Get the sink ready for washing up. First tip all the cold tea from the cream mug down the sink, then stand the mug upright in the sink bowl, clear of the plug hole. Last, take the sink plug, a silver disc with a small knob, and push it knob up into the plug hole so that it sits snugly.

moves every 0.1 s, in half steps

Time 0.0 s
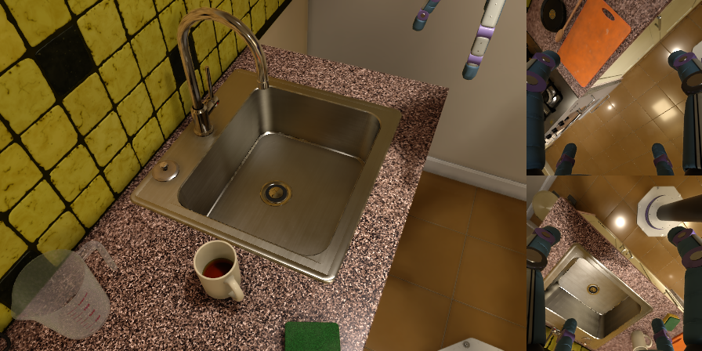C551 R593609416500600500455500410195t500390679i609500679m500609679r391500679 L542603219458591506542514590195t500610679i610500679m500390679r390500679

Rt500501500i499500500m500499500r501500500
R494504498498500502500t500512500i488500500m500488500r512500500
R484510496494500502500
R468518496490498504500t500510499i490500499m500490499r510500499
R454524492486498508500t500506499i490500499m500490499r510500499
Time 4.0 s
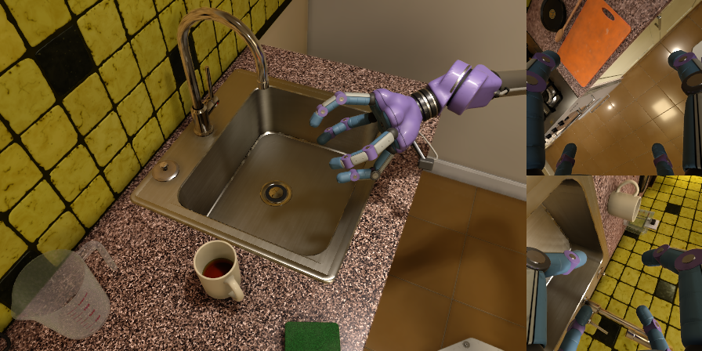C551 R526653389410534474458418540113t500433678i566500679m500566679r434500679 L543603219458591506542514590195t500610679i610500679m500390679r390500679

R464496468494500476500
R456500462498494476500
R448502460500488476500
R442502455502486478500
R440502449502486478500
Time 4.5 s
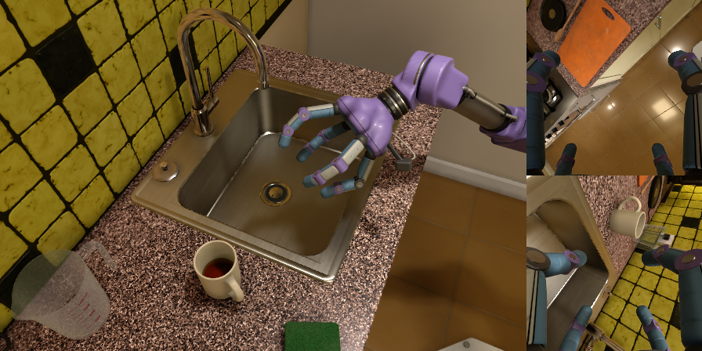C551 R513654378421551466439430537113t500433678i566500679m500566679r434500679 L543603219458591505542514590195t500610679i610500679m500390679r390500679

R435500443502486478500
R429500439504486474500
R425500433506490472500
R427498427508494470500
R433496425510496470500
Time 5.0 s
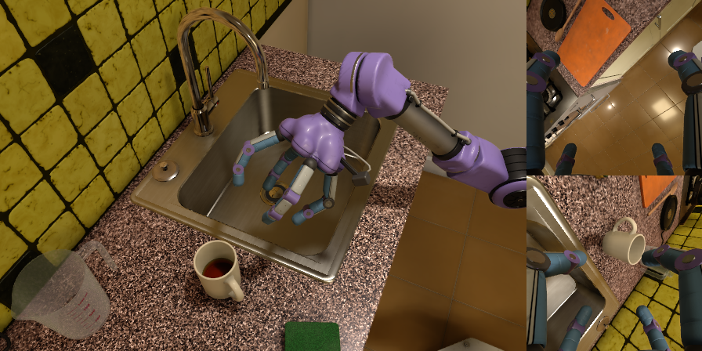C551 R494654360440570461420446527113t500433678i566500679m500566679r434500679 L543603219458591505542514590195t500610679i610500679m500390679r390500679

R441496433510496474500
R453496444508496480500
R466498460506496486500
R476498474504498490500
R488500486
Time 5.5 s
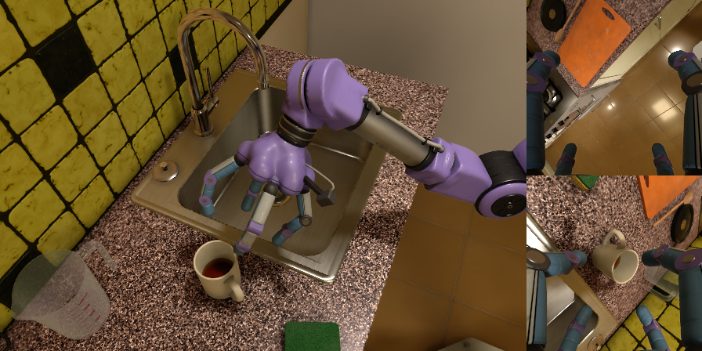C551 R484654348453580463412458521113t500433678i566500679m500566679r434500679 L542603219458591506542514590195t500610679i610500679m500390679r390500679

R498498496500500500500
hold
R500500502
hold
hold
R492510496
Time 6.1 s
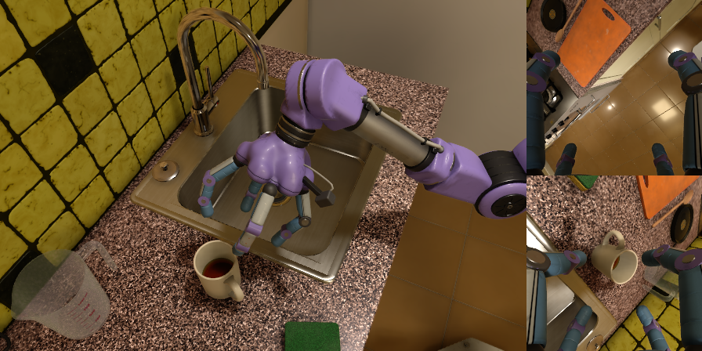C551 R484654348452580463412457521113t500433678i566500679m500566679r434500679 L542603219458591506542514590195t500610679i610500679m500390679r390500679

R484520490
R476534484
R470544480
R468550476
R468552476t500505500i495500500m500495500r505500500
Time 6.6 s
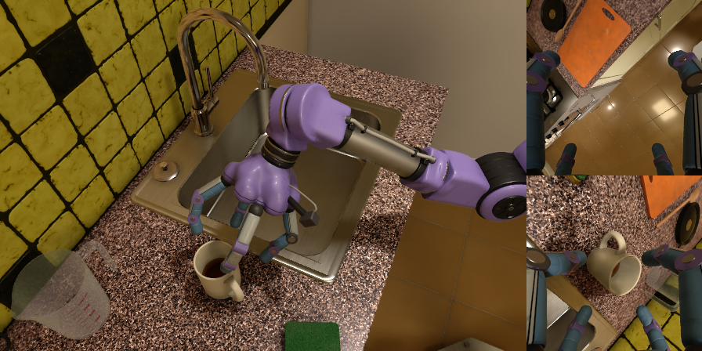C551 R478662344453580463412458521113t500433678i566500679m500566679r434500679 L542603219458591506542514590195t500610679i610500679m500390679r390500679

R470552476
R472550478t500501500i499500500m500499500r501500500
R478540482t500508499i488500498m500488498r512500498
R484528488t500501500i499500500m500499500r501500500
R492514494t500508499i488500498m500488498r512500498
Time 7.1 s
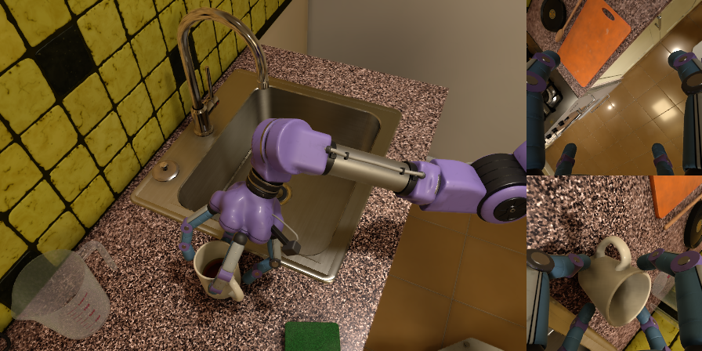C551 R471675338453580463412458521096t500441678i557500678m500557678r443500678 L542603219458591506542514590195t500610679i610500679m500390679r390500679

R498504498t500498501i504500501m500504501r496500501
Rt500497501
Rt500504501i496500501m500496501r504500501
Rt500512500i488500500m500488500r512500500
Rt500512500i488500500m500488500r512500500
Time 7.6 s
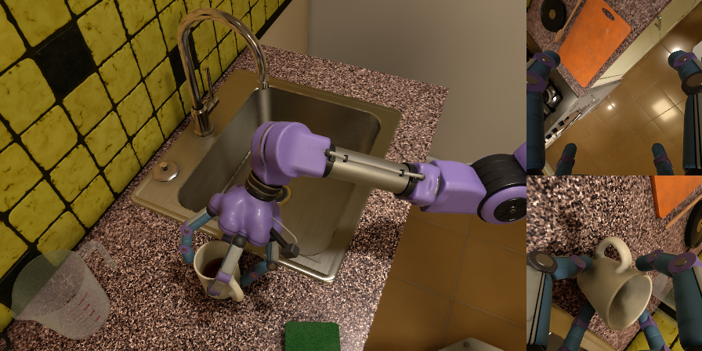C551 R470675338452580463412457521086t500447679i553500679m500553679r447500679 L542603219458591506542514590195t500610679i610500679m500390679r390500679

Rt500504500i497500500m500498500r503500500
Rt500511496i483500494m500484494r516500494
Rt500523490i466499485m500466485r533499486
R500498500t500532486i455499477m500455478r544499478
R500488500i457500479m501457480
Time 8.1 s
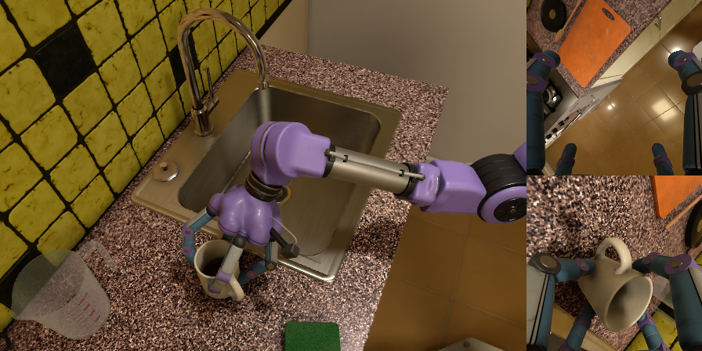C551 R470675338452580463412457521078t500450678i548500677m499548677r451500678 L542603219458591506542514590195t500610679i610500679m500390679r390500679

R500474500t500530487m501459481
R498456500i459501481
R500448500
R500448500
R500460500
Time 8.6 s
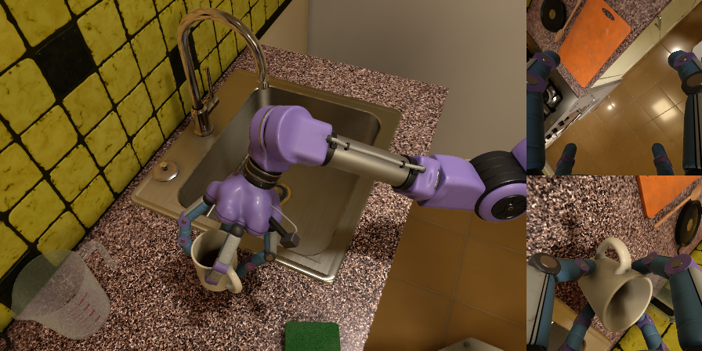C551 R470667338452580463412457521078t500450678i548500677m499548677r451500678 L542603219458591506542514590195t500610679i610500679m500390679r390500679

R500476500
hold
hold
hold
R504498510500500498500
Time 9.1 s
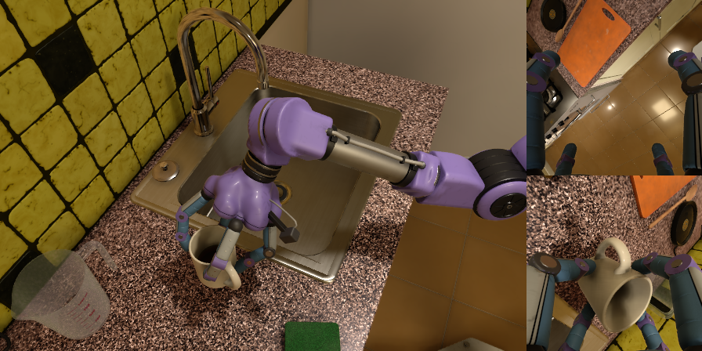C551 R470663338452580463412457521078t500450678i548500677m499548677r451500678 L542603219458591506542514590195t500610679i610500679m500390679r390500679

R510498522502498496500m503460481
R516498538504498494500
R520500550504496492500
R525500564504496490500
R529500580504494492500
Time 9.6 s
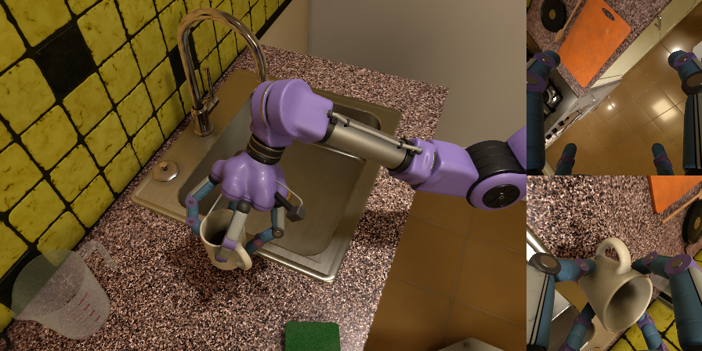C551 R475663349458584465409462518078t500450678i548499677m499548677r451500678 L542603219458591506542514590195t500610679i610500679m500390679r390500679

R533502590504494494500
R539508598504492494500
R543514598504490494500
R547522594504490496500
R551536586506490494500
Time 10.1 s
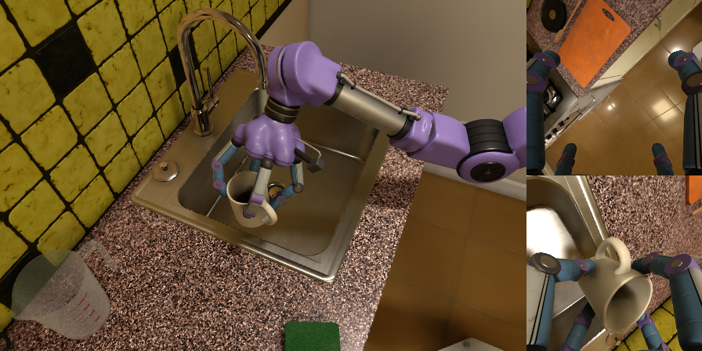C551 R486667373464587465407466510078t500450678i548499677m499548677r451500678 L542603219458591506542513590195t500610679i610500679m500390679r390500679

R553546580510488490500
R551558570514488484500
R549566562518490482500t500531486r543498478
R545572556524490480500
R541572554526488478500
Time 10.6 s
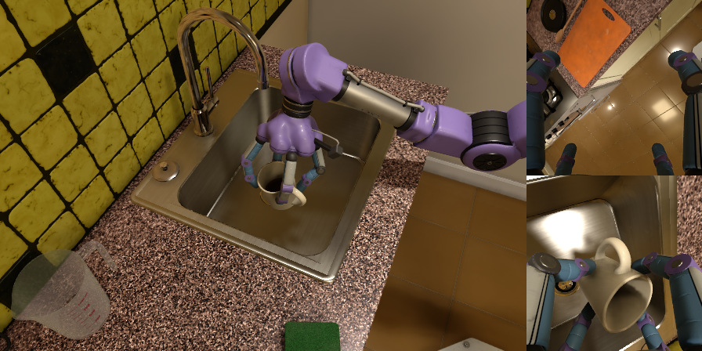C551 R500683392480595475403478496077t500451678i548500677m499548677r451500678 L542603219458591506542514590195t500610679i610500679m500390679r390500679

R534568552528488478500
R530558552530490480500
R524546548532492480500
R518536548532490480500
R512526544530490482500
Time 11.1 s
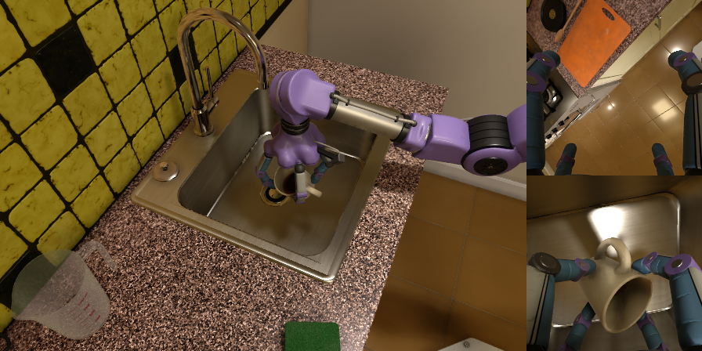C551 R509699407500600500401500483077t500451678i548500677m499548677r451500678 L542603219458591506542514590195t500610679i610500679m500390679r390500679

R510518540528492484500
R504508536526494484500
R502504534526494486500m504460481
R500502532524492486500
R498500530524492486500
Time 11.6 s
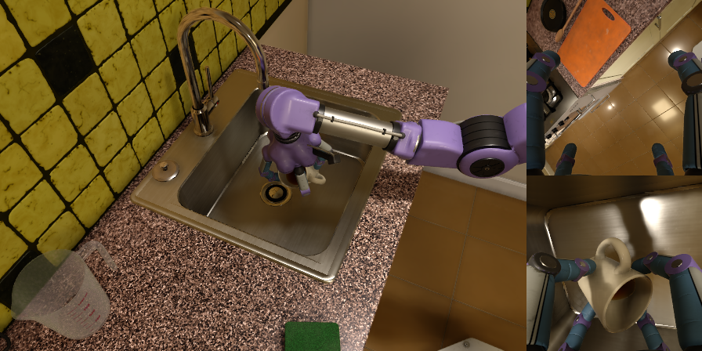C551 R511702417514596523404519478077t500451678i548500677m500548677r451500678 L542603219458591506542514590195t500610679i610500679m500390679r390500679

R492496532524494486500
R490492532526494486500
R488490530526494488500
R486488528524494488500
R486486528526492488500i459502482m503460482r543496478
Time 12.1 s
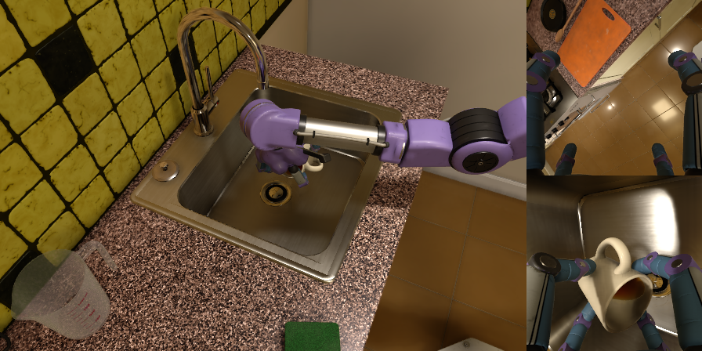C551 R509701427525586544409536479077t500451678i548500677m500548677r451501678 L542603219458591506542514590195t500610679i610500679m500390679r390500679

R486486524526492490500
R488486518526490490500
R488486518526488490500
R492486512526488492500
R494486506526488492500
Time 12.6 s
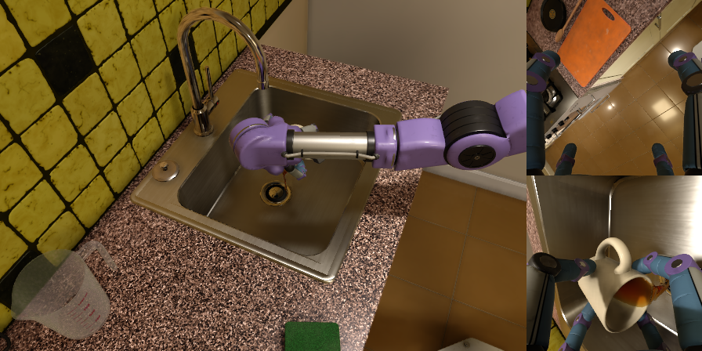C551 R507697433528571565416550481077t500451678i548500677m500548677r451500678 L542603219458591506542514590195t500610679i610500679m500390679r390500679

R498488500526488492500
R500488500526490492500
R504490496528490492500
R506490494528490492500
R508490494526490494500
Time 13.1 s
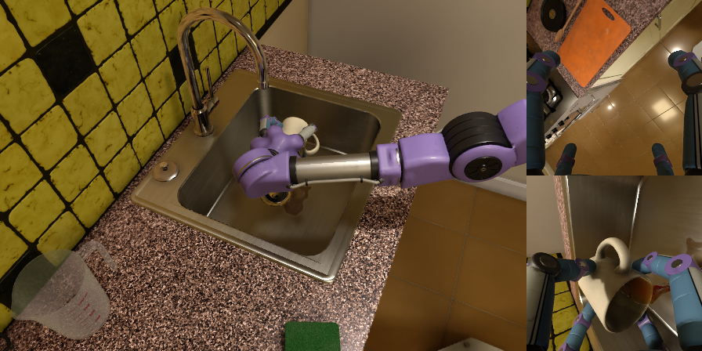C551 R507694434526551582422561487077t500451678i548500677m500548677r451500678 L542603219458591506542514590195t500610679i610500679m500390679r390500679

R510490494526492494500
R510492496524494494500
R508494496522494494500
R506494498516496496500
R504494498510498498500
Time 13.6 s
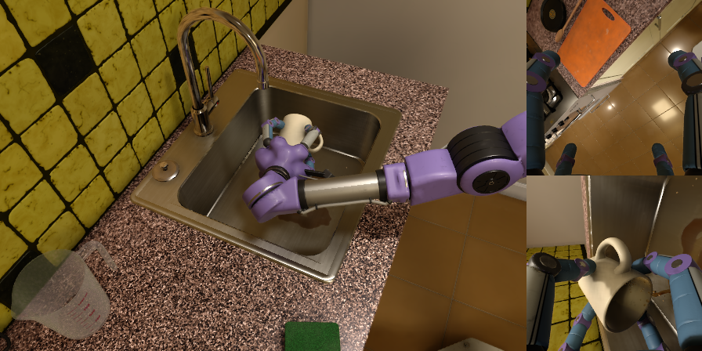C551 R509691433523533592426567495077t500451678i549500677m500548677r451500678 L542603219458591506542514590195t500610679i610500679m500390679r390500679

R502496500506500500500
hold
hold
hold
hold
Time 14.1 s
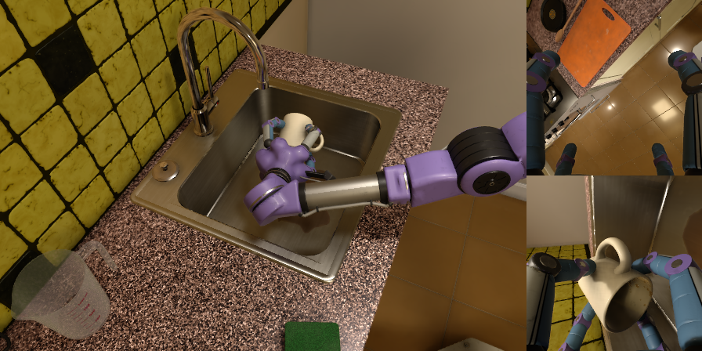C551 R509691433522530593426567496077t500451678i549500677m500548677r451500678 L542603219458591506542514590195t500610679i610500679m500390679r390500679

R498502498498500502500
R496504496494502504500r543495478
R492506492490504510500
R490508490484504514500
R486510486480506518500
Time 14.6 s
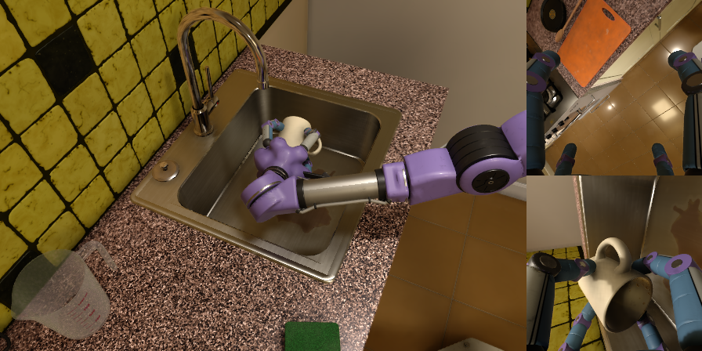C551 R508693431522539590421561493077t500451678i549500677m500548677r451500678 L542603219458591506542514590195t500610679i610500679m500390679r390500679

R484512484476508520500
R480514480474508522500
R480516480474508524500
R480518480474508524500
R480516480472510522500
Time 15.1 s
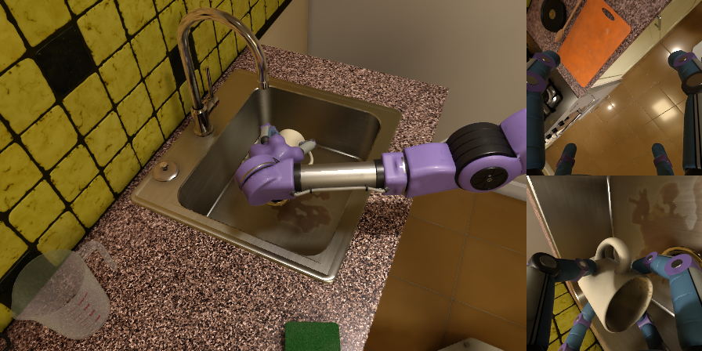C551 R503698426518562576409541488077t500451678i548500677m500548677r451500678 L542603219458591506542514590195t500610679i610500679m500390679r390500679

R480516478472510522500
R478516480472510524500
R480518480472510522500
R478516480472510522500
R478516478474510522500
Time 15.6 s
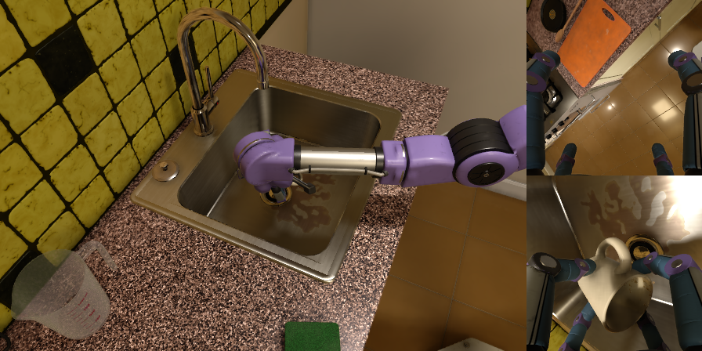C551 R496704420508582556402517490077t500451678i548500677m500548677r451500678 L542603219458591506542514590195t500610679i610500679m500390679r390500679

R480514480474512522500
R480514480472512522500
R480512480472510522500
R480510478472510522500
R480508480472512522500
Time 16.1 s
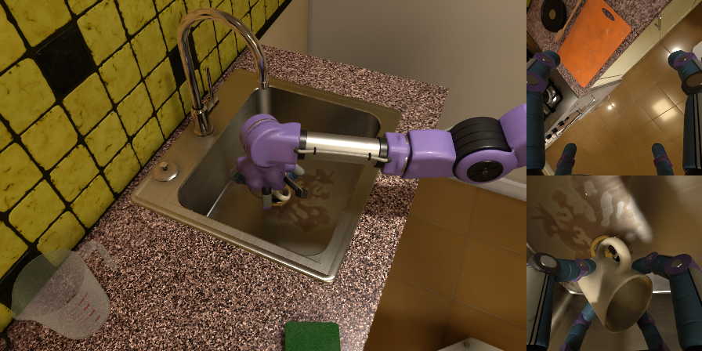C551 R491708414496593536400497498077t500451678i548500677m500548677r451500678 L542603219458591506542514590195t500610679i610500679m500390679r390500679

R480508480472512522500
R480504480472510522500i459503482m504460483r543494478
R482502480472510522500
R482502480470512522500
R482502480470512520500
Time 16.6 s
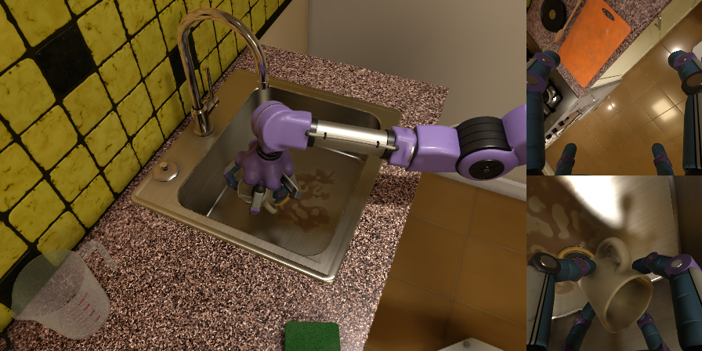C551 R484710407477597510404475514078t500451678i548500678m500548677r451500678 L542603219458591506542514590195t500610679i610500679m500390679r390500679

R482502480472512520500
R484502482472512520500
R486504482470512520500
R486506484472510518500
R488510484474510516500
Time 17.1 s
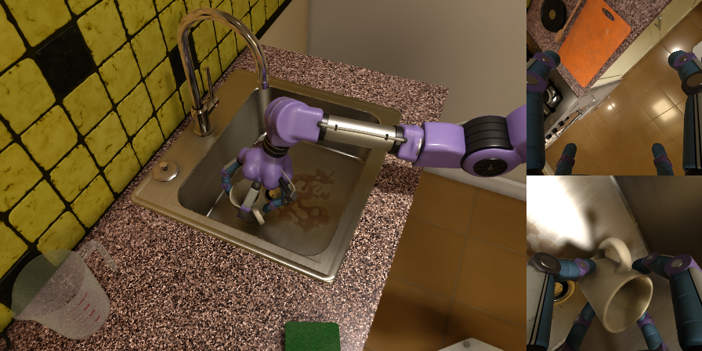C551 R479711402460591489412465532078t500451678i548500678m500548677r451500678 L542603219458591506542514590195t500610679i610500679m500390679r390500679

R488516488476508514500
R492526492480508510500
R496528496488504506500
R500526496494502504500
R500518498
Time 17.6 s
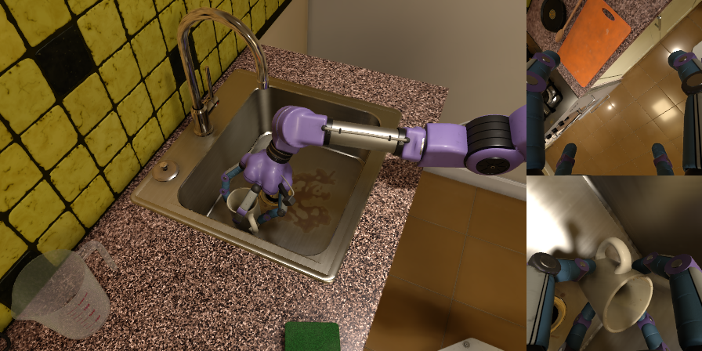C551 R477717399451585479417463542078t500451678i548500678m500548677r451500678 L542603219458591506542514590195t500610679i610500679m500390679r390500679

R500514500498500502500
hold
R502504500
hold
hold
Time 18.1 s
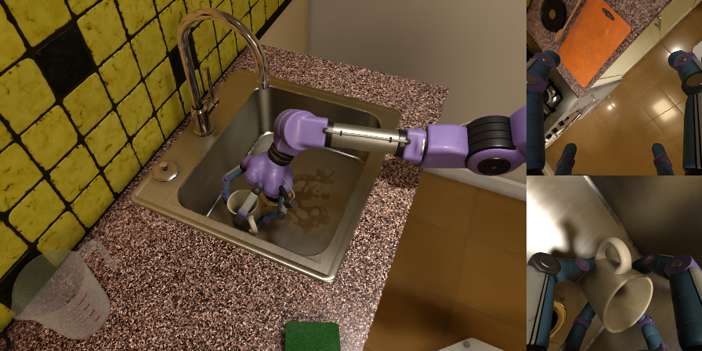C551 R477718399450584478418462543077t500451678i548500677m500548677r451500678 L542603219458591506542514590195t500610679i610500679m500390679r390500679

R500498500500500500500
hold
hold
hold
R500498500
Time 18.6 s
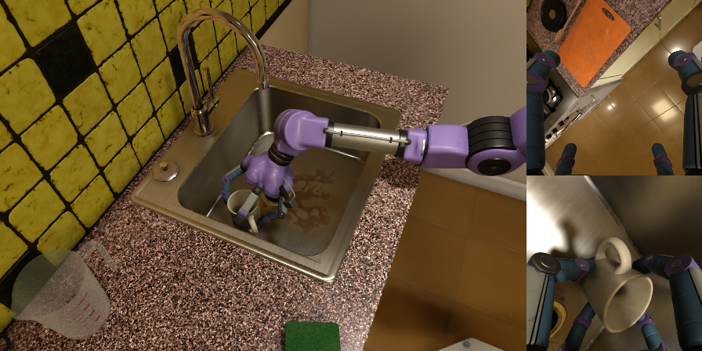C551 R477718399450584478418462543078t500451678i548500677m500548677r451500678 L542603219458591506542514590195t500610679i610500679m500390679r390500679

hold
hold
hold
R500500500t500523491i470502489m503471489r532497486
Rt500507498i491501498m501491498r510499497
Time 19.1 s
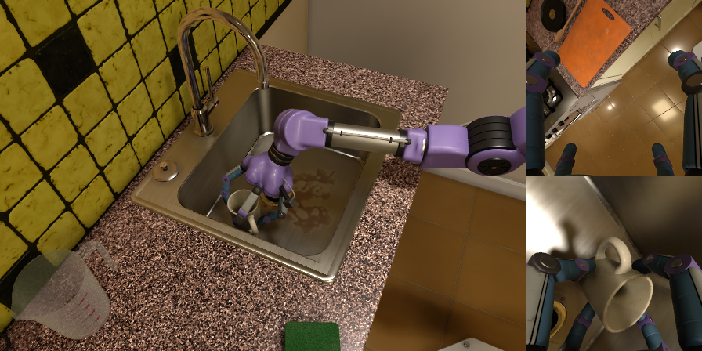C551 R477718399450584478418462543078t500451678i549500678m500548677r451500678 L542603219458591506542514590195t500610679i610500679m500390679r390500679

Rt500499500i501500500m500501500r499500500
Rt500497500i503500500m500503500r497500500
Rt500495500i505500500m500505500r495500500
Rt500486500i515501500m500516500r486500500
Rt500489501i513501501m500514501
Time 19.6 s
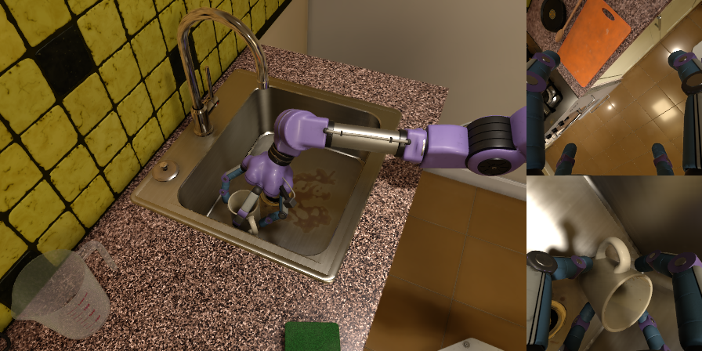C551 R477718399450584478418462543094t500442679i556500678m499556678r444500678 L542603219458591506542514590195t500610679i610500679m500390679r390500679

Rm501509501r492500501
Ri503500500
hold
R500498500
R504492502
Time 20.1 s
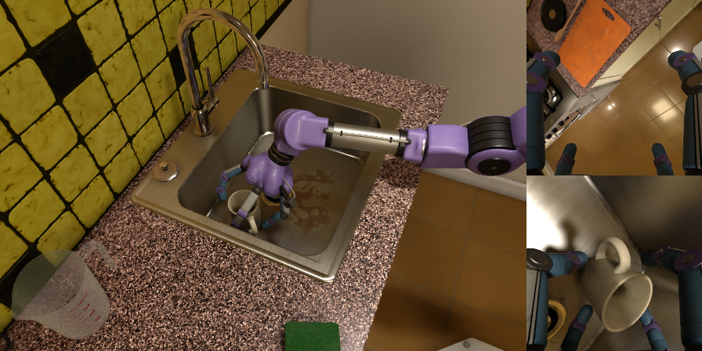C551 R477718399450584478418462543109t500435679i565500679m500565679r435500679 L542603219458591506542514590195t500610679i610500679m500390679r390500679

R508482504
R514466508500502498500
R516448510t500508500i493500501m500493500r507500500
R516434510500502500500t500513500i488500501m500488500r512500500
R512424508500504504500t500513500i488500500m500488500r512500500
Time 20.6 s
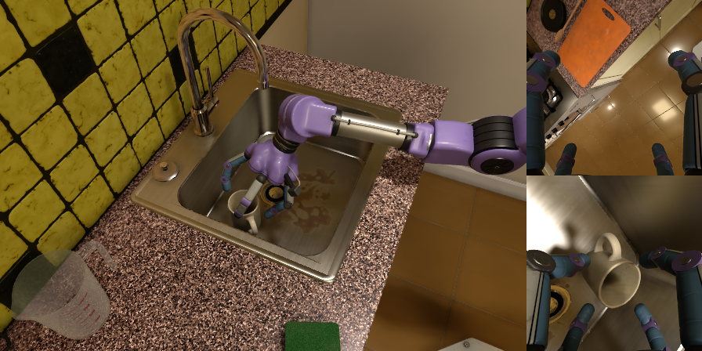C551 R480709400450584479418462544101t500440679i562500679m500561679r439500679 L542603219458591506542514590195t500610679i610500679m500390679r390500679

R492420500500510506500t500514500i487500500m500488500r513500500
R472426496500518510500t500513500i487500500m500488500r513500500
R454434492500522514500t500514500i487500500m500488500r513500500
R444442495502524516500t500507500i487500500m500487500r512500500
R436446499502524516500t500505499i494500499m500494499r506500499
